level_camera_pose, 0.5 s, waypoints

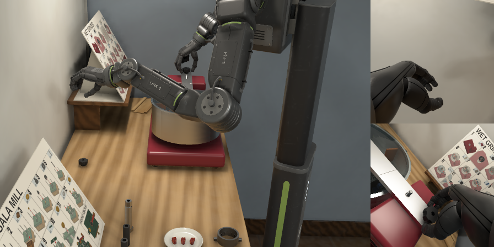R 34 550 1769, 4 100 1, -98 4 -21, 32, tips 10 18 104, 20 63 105, 5 63 105, -8 33 49, -18 33 45. L -285 491 1325, -53 82 22, 75 58 -32, 22, tips 12 -22 104, 18 -57 106, 3 -57 106, -11 -58 102, -23 -59 92. Base. Camera 795, 2 40 91, 100 -5 0
R508638692504600501402504479032t500500500i500500500m500500500r500500500l500500500 L429623581447582522575558468022t500500500i500500500m500500500r500500500l500500500 B500500500

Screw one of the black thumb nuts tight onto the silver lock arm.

R507637693501600501475501403036t502497501i500501500m500501500r499500504l500500503 L429623581447582522576557468022l499500500 B500500499
